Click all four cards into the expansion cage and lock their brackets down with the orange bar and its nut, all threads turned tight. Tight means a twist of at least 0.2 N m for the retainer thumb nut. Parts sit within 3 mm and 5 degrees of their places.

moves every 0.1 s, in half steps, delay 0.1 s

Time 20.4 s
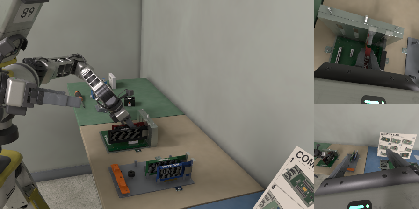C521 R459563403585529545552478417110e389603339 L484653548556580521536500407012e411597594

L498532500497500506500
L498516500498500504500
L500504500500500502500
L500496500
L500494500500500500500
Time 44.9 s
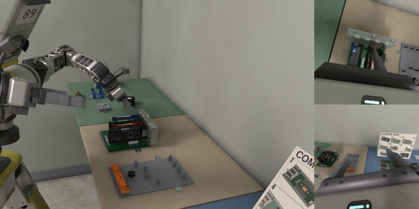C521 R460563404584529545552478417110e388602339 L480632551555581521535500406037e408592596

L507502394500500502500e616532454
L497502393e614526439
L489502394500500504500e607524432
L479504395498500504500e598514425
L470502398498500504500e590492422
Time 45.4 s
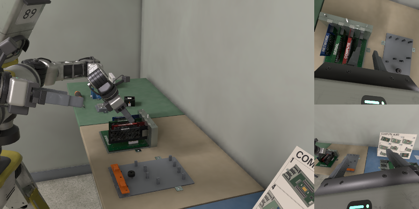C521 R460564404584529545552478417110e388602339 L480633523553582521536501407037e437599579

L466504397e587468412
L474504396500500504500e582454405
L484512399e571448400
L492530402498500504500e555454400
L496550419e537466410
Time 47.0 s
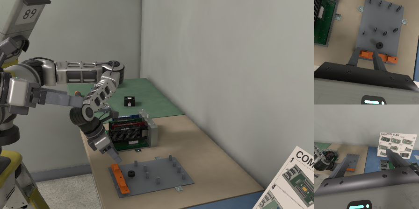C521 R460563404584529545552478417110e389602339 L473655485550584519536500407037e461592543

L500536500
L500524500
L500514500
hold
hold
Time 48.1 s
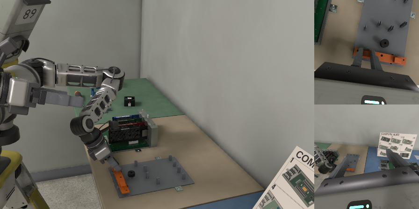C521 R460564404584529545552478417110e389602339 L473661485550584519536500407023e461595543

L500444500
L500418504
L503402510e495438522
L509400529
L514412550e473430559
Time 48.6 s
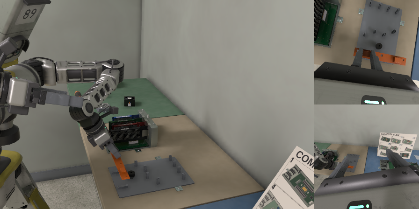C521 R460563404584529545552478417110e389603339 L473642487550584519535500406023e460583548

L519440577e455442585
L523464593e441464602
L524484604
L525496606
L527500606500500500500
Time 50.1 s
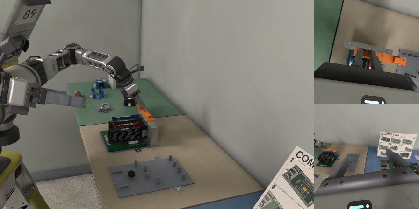C521 R460563404584529545552478417110e389602339 L492631565550585519535500406023e405586596

L507522529
L503516512
hold
hold
hold
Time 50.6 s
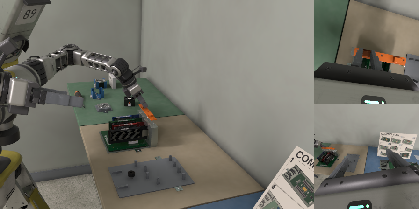C521 R460564404584529545552478417110e388602339 L493635571550584519535500406023e403587597

hold
L500506498
L500514498
L500518500
L500518500
L500518500
L500518500
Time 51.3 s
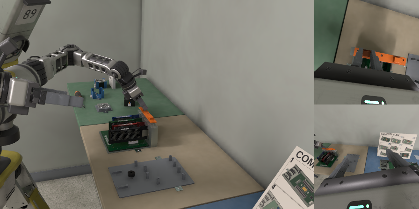C521 R460563404584529545552478417110e388602339 L493638571550584519535500406023e403588597

L500516500
L500512500
L500506500
hold
hold
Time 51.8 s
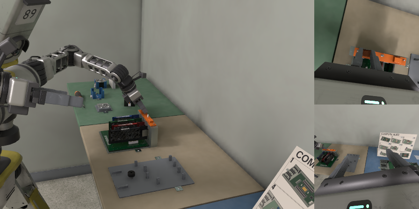C521 R460563404584529545552478417110e388602339 L493641571550584519535500406023e404588597

L500502500500500502510
L500502500500500502505
hold
hold
L500488500500500500513
L500464496
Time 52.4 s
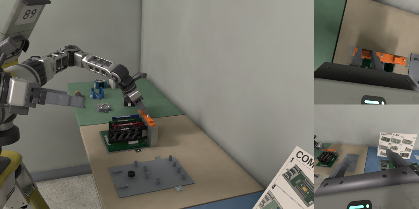C521 R460564404584529545552478417110e388602339 L493641571550585519535500406034e404588597

L498452480498496502500
L496462453493486505500e533484490
L493482427491478509500e561476481
L493496406488474513500
L490502396486472514500
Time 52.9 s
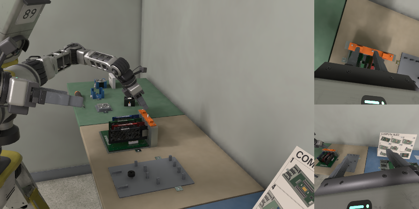C521 R460563404584529545552478417110e389602339 L492633559544588520546497411041e415583593

L491504392486472514500
L491504392486472514500
L491504392486472514500
L491502392484470512500e576484439
L489504392484470512500
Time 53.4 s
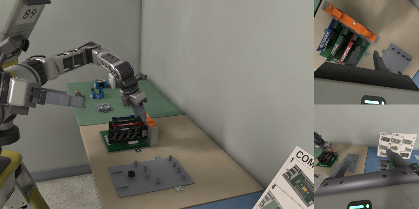C521 R460564404584529545552478417110e389602339 L490634530527595518568494426041e438580580

L491502392486472514500
L491502392486472514500
L491502392484470512500
L491502394484470512500
L491506406484472514500
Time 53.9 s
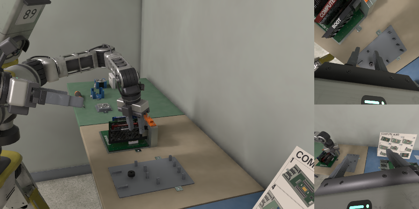C521 R460563404584529545552478417110e388602339 L488634502511599510586495448041e454579560

L493510425484472514500
L496522437487474510500
L496536437491482507500e519514456
L497554441495492505500
L499566456498498502500
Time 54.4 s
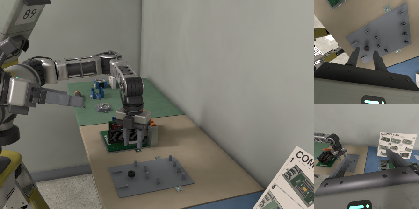C521 R460563404584529545552478417110e389602339 L486641482500600500595500468041e460584547

L499566476
L499554490
L500534498
L500514500
L500502500
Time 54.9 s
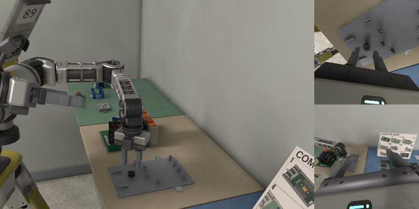C521 R460564404584529545552478417110e389602339 L486654477500600500595500468041e461590544

hold
hold
L500518500
L500536500
L500542500
L500534500
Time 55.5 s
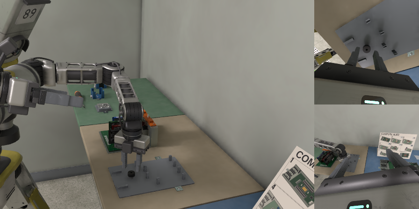C521 R460564404584529545552478417110e389602339 L486659477500600500595500468041e461593544

L498522500
L500510500
hold
L500502500
L500502500500500500460
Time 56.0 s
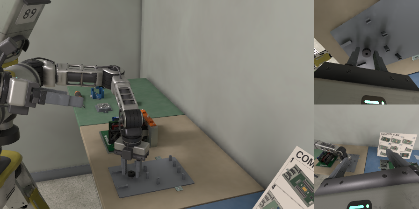C521 R460563404584529545552478417110e389602339 L486663477500600500595500468041e461594543

L500500500
hold
hold
hold
hold
hold
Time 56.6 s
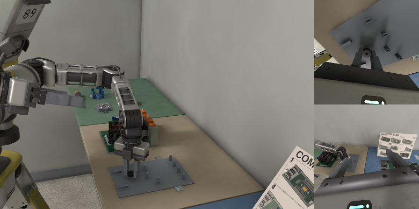C521 R460563404584529545552478417110e389602339 L486663477500600500595500468024e461594543

hold
L500496500
L500472500
L500442500500498500500
L502414502500488500500
L501400508500474500500
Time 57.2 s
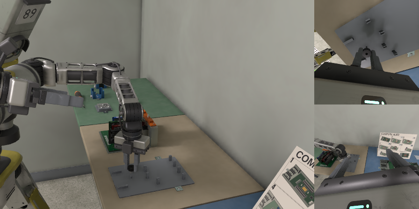C521 R460563404584529545552478417110e389602339 L486652477500600500596500472024e461589545

L503398529500466500500
L506410547500464500500
L509436560500462502500
L510462568500462502500
L512482582502464500500
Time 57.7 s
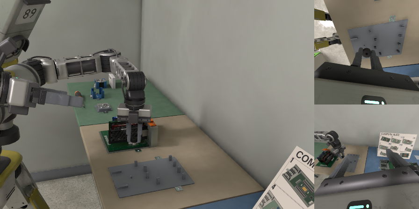C521 R460564404584529545552478417110e389602339 L488632490500600499600500505024e456580555

L516490599502464500500
L515496609500466500500e455494571
L516500613500466500500
L516500613500468500500
L516500613502468500500
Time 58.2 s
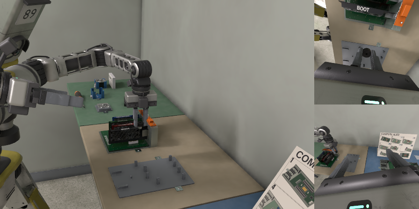C521 R460563404584529545552478417110e389602339 L492631518500600500593500536024e445580573

L516502613502466500500
L516502613500466500500
L516500613500468500500
L517500609500468500500
L513504588502472500500
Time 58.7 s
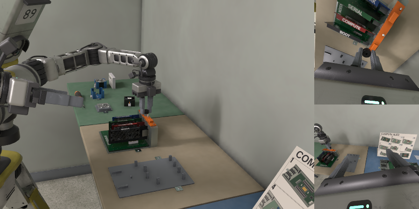C521 R460563404584529545552478417110e389602339 L496631548500600499578501562024e433582584

L510508564502478500500
L507516541502486500500
L505522527
L502518514
hold
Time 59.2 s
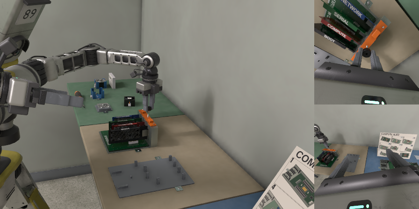C521 R460563404584529545552478417110e389602339 L497635559499600500571500570024e431584585

hold
hold
L498504500500492498500
L498510500500484498500
L498514500500488500500
L500516498
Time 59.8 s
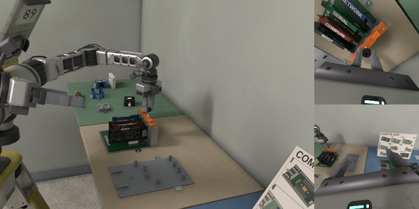C521 R460563404584529545552478417110e389602339 L497636559500600500566499575024e430584586

L500516498
L500516500
hold
hold
hold
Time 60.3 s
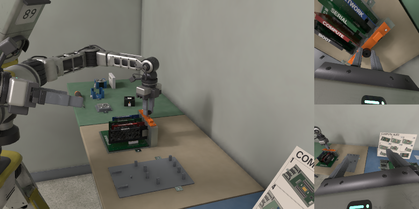C521 R460564404584529545552478417110e389602339 L497639559500600500566500575024e430585586

L500500500
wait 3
L500502500500516500507
L500504500500536500500
L500504500500568500500
L500504500500594500500
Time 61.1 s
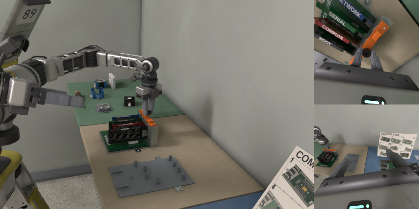C521 R460563404584529545552478417110e389602339 L497639559500600500578500562024e430585586

L500504500500608500500
L500504500500610500500
L500504500500610500500
L500504500500612500500e502496498
L500504500500612500500
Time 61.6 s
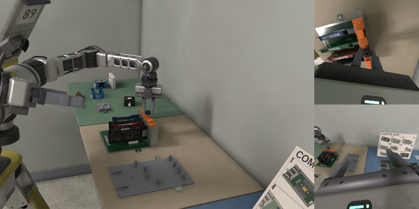C521 R460564404584529545552478417110e389602339 L497639559500600500596500471024e430586586

L500504500500610500500
L500504500500610500500
L500504500500612500500
L500504500500612500500
L500504500500610500500
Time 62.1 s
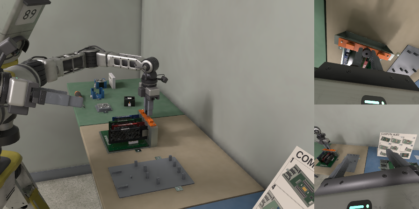C521 R460563404584529545552478417110e388602339 L497639559500600500527500404024e430586586

L500504500500610500500e500498500
L500504500500612500500
L500504500500612500500
L500504500500610500500
L500504500500610500500
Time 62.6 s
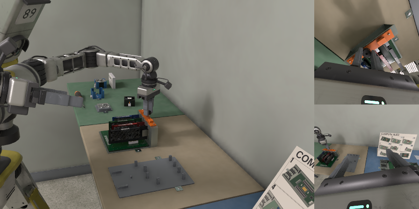C521 R460563404584529545552478417110e389602339 L497639559500600500433500426024e430586586

L500504500500612500500e502498498
L500504500502612500500
L500504500502610500500
L500504500500610500500
L500504500500610500500
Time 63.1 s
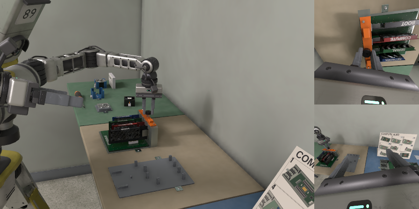C521 R460564404584529545552478417110e389602339 L497639559500600500401500516024e430586586

L500504500500610500500
L500504500500612500500e502496498
L500504500500612500500
L500504500500610500500
L500504500500610500500
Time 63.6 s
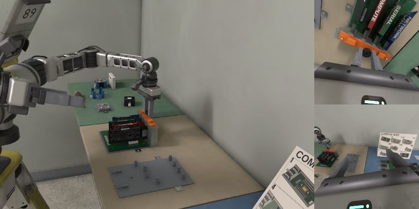C521 R460563404584529545552478417110e389602339 L497639559500600500461500592024e430586586

L500504500500604500510
L500502500500566500508
L500500500500518500500
L500500500500460500500
L500500500500414500500
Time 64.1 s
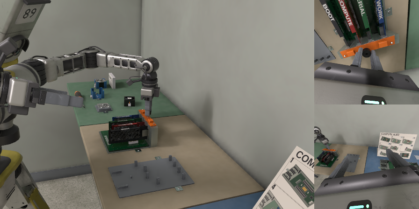C521 R460564404584529545552478417110e389602339 L497639559500600500513500599032e430587586

L500498500500392500500e498494500
L500498500500388500500
L500498500500388500500
L500500500500388500500
L500500500500386500500
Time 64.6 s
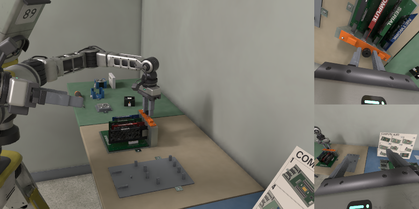C521 R460563404584529545552478417110e389602339 L497639559500600500425500566032e430586586

L500502500500386500500e498494500
L500502500500388500500
L500500500500388500500
L500500500500388500500
L500500500500388500500
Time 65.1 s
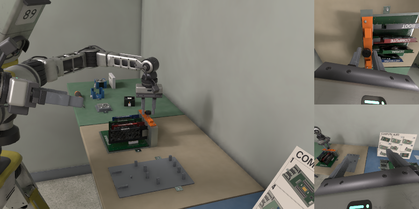C521 R460563404584529545552478417110e388602339 L497639559500600500405500470032e430586586

L500500500500386500500
L500500500500386500500
L500500500500388500500e496494502
L500500500500388500500
L500498500500388500500
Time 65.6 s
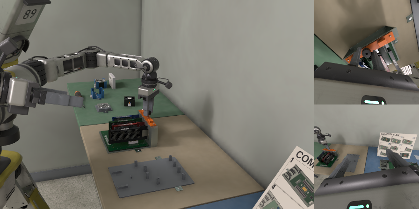C521 R460563404584529545552478417110e389602339 L497639559500600500476500403032e430585586

L500500500500388500500
L500500500500388500500
L500500500500386500500
L500500500500386500500
L500500500500388500500e502494498
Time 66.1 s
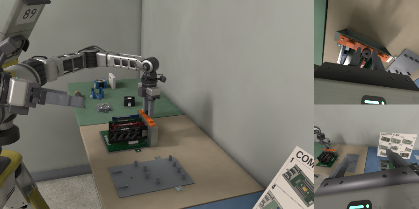C521 R460564404584529545552478417110e389602339 L497639559500600500571500430032e430586586

L500500500500388500500
L500500500500388500500
L500500500500388500500
L500500500500388500500
L500500500500386500500
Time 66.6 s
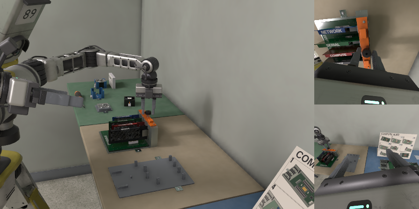C521 R460563404584529545552478417110e389602339 L497639559500600500597500524032e430586586

L500502500500394500500e502494498
L500500500500434500500
L500498500500474500500
hold
L500500500500500500490
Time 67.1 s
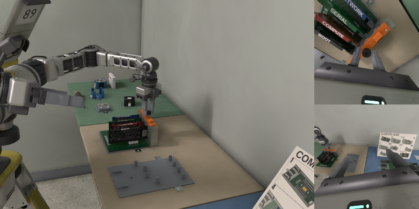C521 R460563404584529545552478417110e389602339 L497639559500600500565500576032e430585586

hold
hold
L500500500500502500496
hold
hold
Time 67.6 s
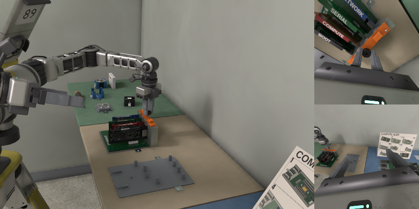C521 R460563404584529545552478417110e389602339 L497639559500600500566500575024e430585586

L500500500500544500500
L500500500500590500500
L500500500500612500500
L500500500500612500500
L500500500500612502500
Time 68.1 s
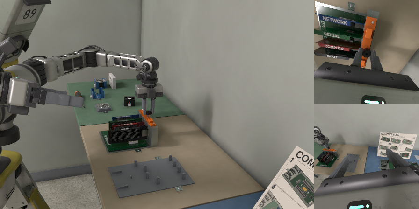C521 R460564404584529545552478417110e389602339 L497639559500600500599500513024e430586586

L500500500500612500500
L500500500500614500500e502496498
L500500500500614500500
L498500500500612500500
L498500500500612500500
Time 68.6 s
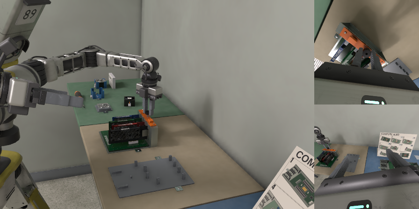C521 R460564404584529545552478417110e388602339 L497639559500600500562500422024e430586586

L498500500500614500500
L498500500500614500500
L498500500500612500500e500498500
L498500500500612500500
L498500500500612500500
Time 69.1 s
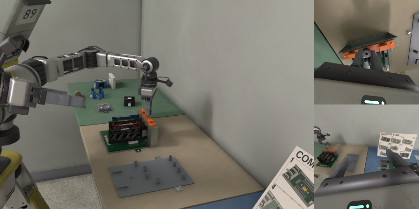C521 R460563404584529545552478417110e389602339 L497639559500600500465500406024e430586586

L498500500500614500500
L498500502500614500500
L498500502500612500500e500496500
L500500502500612500500
L500502502500612500500
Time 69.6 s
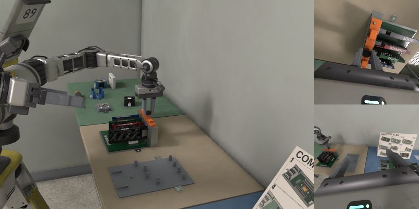C521 R460563404584529545552478417110e389602339 L497639559500600500402500482024e430586586

L500500502500612500500
L500500502500612500500
L500500502500614500500
L500500502500614500500e498496500
L500500502500612500500
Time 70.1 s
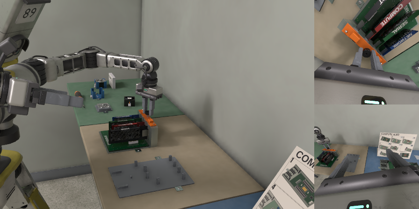C521 R460564404584529545552478417110e389603339 L497639559500600500434500575024e430586586

L500502500500612500500
L500500500500612500500
L500500500500606500510
L500500500500568500509
L500500500500518500500
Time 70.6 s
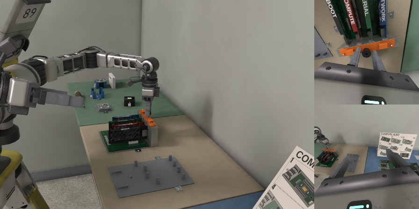C521 R460563404584529545552478417110e389603339 L497639559500600500518500598033e430587586

L500500500500458500500
L500500500500412500500e498494500
L500500500500392500500
L500500500500388500500
L500502500500388500500
